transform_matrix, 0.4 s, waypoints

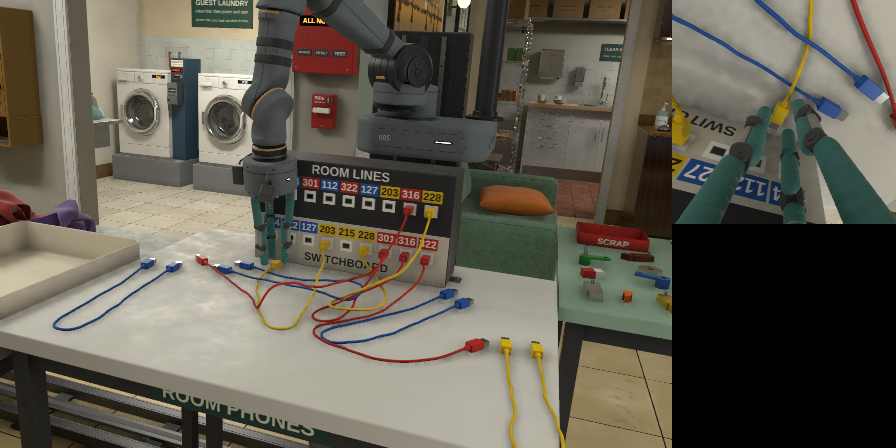R 422 -167 29, -14 0 -99, 89 -44 -12, 30. Base. Camera 1434 292 396, -92 -30 -26, -32 94 5
matrix: 0.439 0.888 -0.137 0.422 0.896 -0.443 -0.002 -0.167 -0.062 -0.122 -0.991 0.029; gripper: 0.030
base: 0.000 0.000 0.000

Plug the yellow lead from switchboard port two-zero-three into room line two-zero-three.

matrix: 0.440 0.888 -0.135 0.422 0.896 -0.445 -0.004 -0.167 -0.064 -0.119 -0.991 0.018
